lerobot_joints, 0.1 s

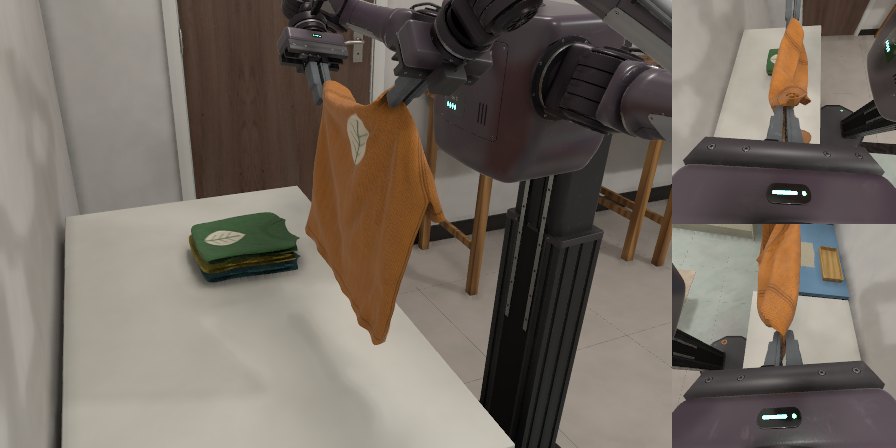R joints 106 78 -75 136 -56 35 77, 365 -94 419, 12 73 -67, 98 1 19, 5. L joints 112 80 -68 127 -70 48 69, 365 155 479, 12 -71 -69, -98 2 -19, 3. Torso joints 755. Base. Camera 774 839 685, -38 -81 -44, -91 42 1
{"right_j1.pos": 105.5, "right_j2.pos": 78.2, "right_j3.pos": -74.8, "right_j4.pos": 135.9, "right_j5.pos": -55.6, "right_j6.pos": 35.1, "right_j7.pos": 76.8, "right_grip.pos": 4, "left_j1.pos": 111.8, "left_j2.pos": 80.5, "left_j3.pos": -67.9, "left_j4.pos": 127.4, "left_j5.pos": -70.5, "left_j6.pos": 48.2, "left_j7.pos": 68.7, "left_grip.pos": 3, "t1.pos": 755.2, "forward.pos": 0.0, "left.pos": 0.0, "turn_left.pos": 0.0}

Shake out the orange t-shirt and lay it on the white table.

{"right_j1.pos": 103.6, "right_j2.pos": 79.6, "right_j3.pos": -75.6, "right_j4.pos": 137.7, "right_j5.pos": -57.3, "right_j6.pos": 37.3, "right_j7.pos": 78.5, "right_grip.pos": 0, "left_j1.pos": 110.8, "left_j2.pos": 79.4, "left_j3.pos": -67.7, "left_j4.pos": 129.7, "left_j5.pos": -71.9, "left_j6.pos": 50.3, "left_j7.pos": 73.6, "left_grip.pos": 0, "t1.pos": 755.1, "forward.pos": 0.1, "left.pos": 0.0, "turn_left.pos": 0.0}
